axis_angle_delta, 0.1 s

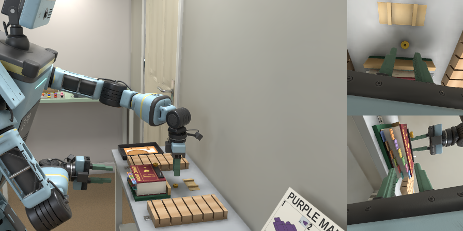R 358 43 73, 98 15 -14, 14 3 99, 36. L 610 73 70, 0 0 -100, -2 -100 0, 34. Base. Camera 411 -1245 665, 13 95 -27, 99 -12 4

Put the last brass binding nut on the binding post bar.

left position: 0.0 0.0 -0.3; rotation: 0.00 0.00 1.00 23.5
base: 0.0 0.0 0.0
